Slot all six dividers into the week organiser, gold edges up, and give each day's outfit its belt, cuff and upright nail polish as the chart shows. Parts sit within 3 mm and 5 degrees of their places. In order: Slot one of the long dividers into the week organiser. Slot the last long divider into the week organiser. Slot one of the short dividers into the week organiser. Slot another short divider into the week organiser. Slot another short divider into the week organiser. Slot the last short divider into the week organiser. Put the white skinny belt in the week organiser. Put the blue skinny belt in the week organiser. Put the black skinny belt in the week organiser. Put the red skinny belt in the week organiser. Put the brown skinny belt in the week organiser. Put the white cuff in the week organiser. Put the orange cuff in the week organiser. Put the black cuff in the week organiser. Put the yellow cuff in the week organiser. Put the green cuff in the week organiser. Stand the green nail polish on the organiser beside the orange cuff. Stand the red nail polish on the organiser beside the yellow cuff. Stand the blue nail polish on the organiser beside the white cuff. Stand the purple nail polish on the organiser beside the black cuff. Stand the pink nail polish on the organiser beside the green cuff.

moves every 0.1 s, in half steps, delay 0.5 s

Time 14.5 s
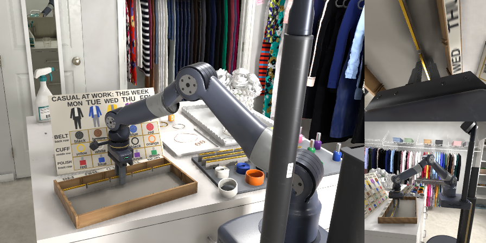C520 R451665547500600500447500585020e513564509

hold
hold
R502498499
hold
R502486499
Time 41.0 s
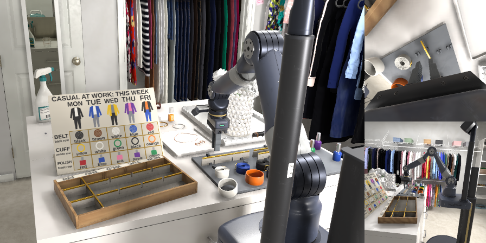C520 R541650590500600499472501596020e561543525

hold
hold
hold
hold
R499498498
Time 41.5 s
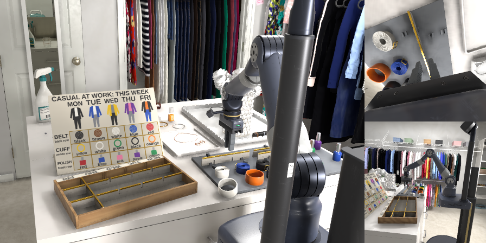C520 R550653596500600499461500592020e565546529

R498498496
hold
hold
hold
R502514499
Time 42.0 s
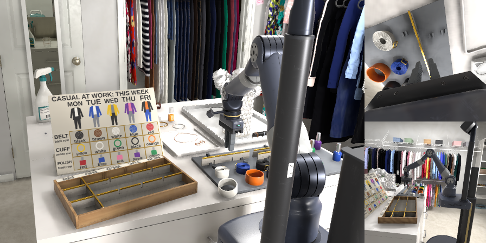C520 R550653596500600499461500592020e565546529

R502530499
R501540497
R501542497
R501534497
R502524499502500499500
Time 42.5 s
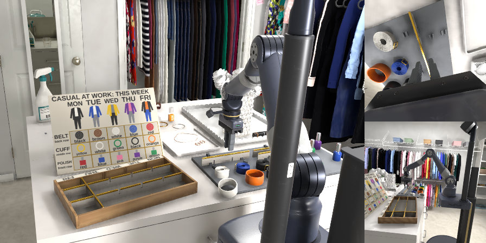C520 R550654596500600500461500592020e565546530

R502512499
hold
hold
R501498497500500500480
hold
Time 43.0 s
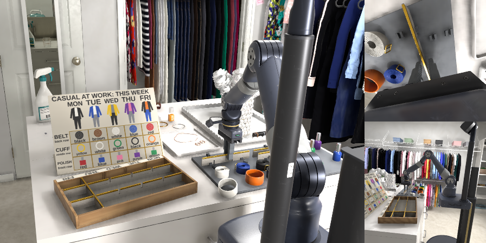C520 R550664596500600500461500592020e564550534

hold
hold
hold
hold
hold
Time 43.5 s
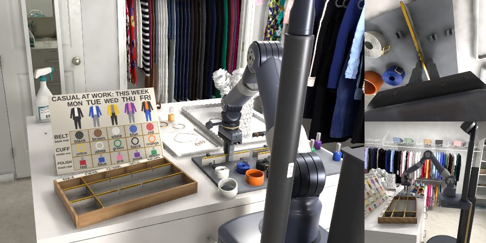C520 R550664596500600500461500592010e564551534

hold
R500482500
R500466500
R498448496500504500500
R492442493500508500500
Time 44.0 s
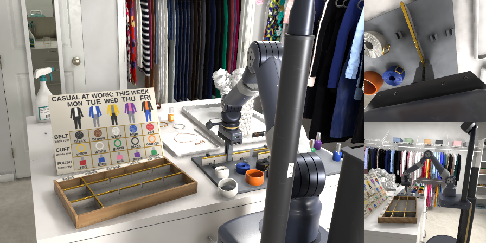C520 R550664596500600500461500592003e564551534

R469450477500516500500
R444466460500524500500
R424482445500532500500
R414492439500534500500
R410496436500536500500
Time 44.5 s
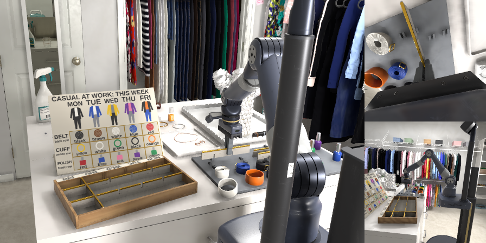C520 R549654596500600500464500593003e564546530

R410498436498536501500
R412500435499536503500
R411500438501536502500
R410500436500536500500
R410500436500536500500
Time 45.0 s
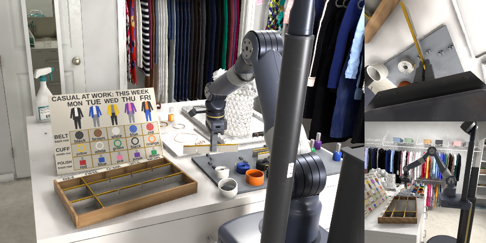C520 R529650582501600500492500600003e556541520

R410500436501536502500
R411500438499536503500
R411500438498536501500
R411498438500536500500
R410498436500536500500
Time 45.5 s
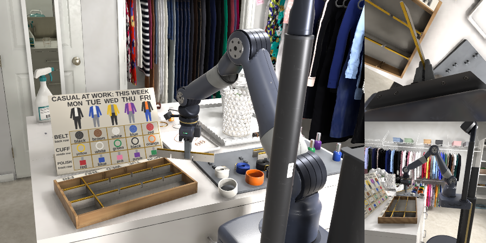C520 R504650564501600500526500597003e545540512

R413500437499536503500
R411500438499536503500
R413500437501536502500
R417504440500534500500
R421506444500532500500
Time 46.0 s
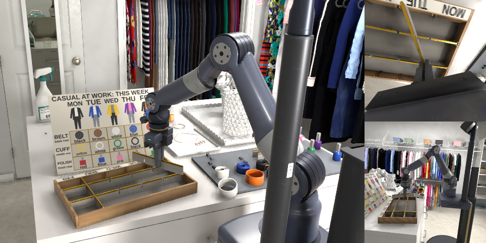C520 R476650546501600500559500581003e533543505

R440512457501526502500
R466514474499518503500
R486510489
hold
R502498499
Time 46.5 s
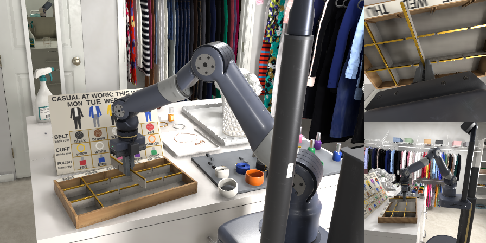C520 R455651531501600500580499560003e520550499

hold
hold
hold
R504498500
hold
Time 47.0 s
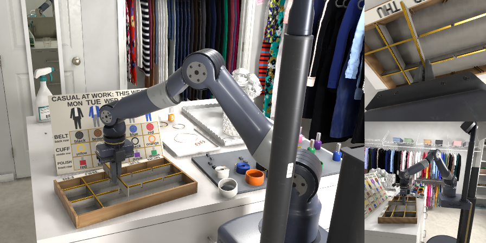C520 R450654528500600499585501553003e517553498

R504498500
hold
R503498501
hold
R502504499
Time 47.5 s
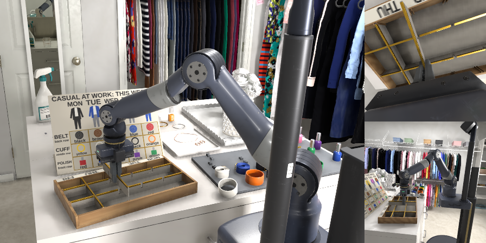C520 R450654528500600499584501553003e517553498

R502512499
R502516499
R502516499
R502522499
R502528499
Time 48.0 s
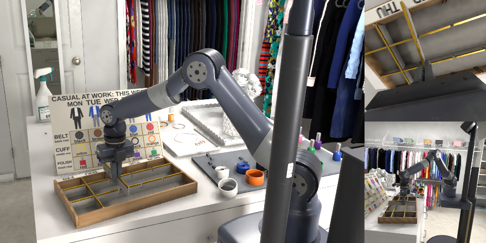C520 R450654528500600499584501553003e517553498

R504532498
R504532498
R503522501
R502510499
hold
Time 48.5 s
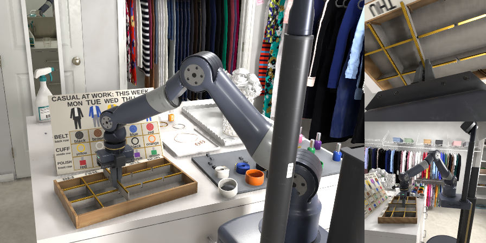C520 R450660528500600499585500553003e514555499

hold
R502502499500500500517
hold
hold
hold
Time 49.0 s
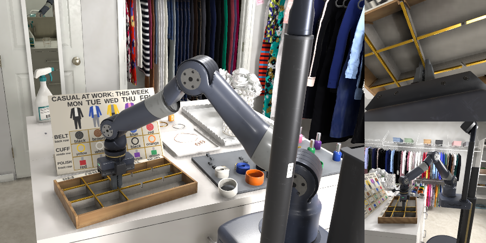C520 R450665528500600499585501553003e513558500

hold
hold
R503476501
R503454501
R503436501
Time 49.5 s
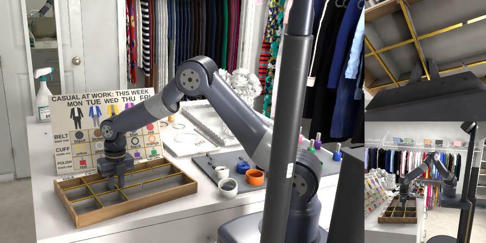C520 R450666528500600499584500553020e513558500

R507430501500498500500
R527440511500492500500
R551458525500484500500
R576474540500480500500
R591488548500478500500
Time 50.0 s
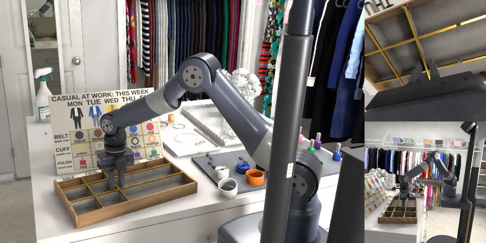C520 R450657528500600499584501553020e515554499

R599496551500476500500
R599498551502474499500
R599500551502474499500
R599500551499476498500
R601500550499476498500
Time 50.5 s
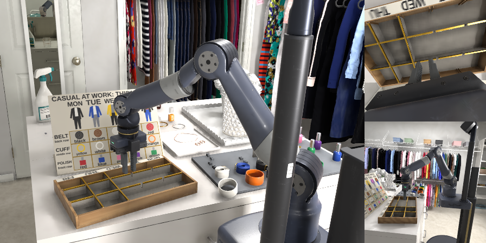C520 R465647536499600499576501565020e527544500

R598500549500476500500
R598500549500476500500
R599500551502476499500
R600500553502476499500
R599500551499476498500
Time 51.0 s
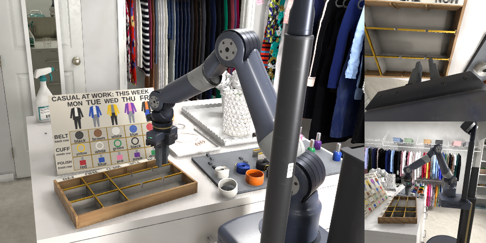C520 R492648550500600499558501581020e541538505

R598500549499476498500
R599500551500474500500
R597500552502474499500
R599500551502476499500
R599500551500476500500
